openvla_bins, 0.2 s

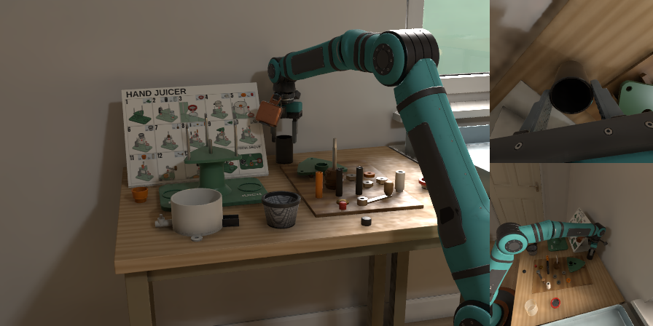R 129 -79 1731, 3 96 29, 94 7 -32, 57. Camera 505, -3 -96 -29

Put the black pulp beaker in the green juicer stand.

128 124 127 128 128 128 114
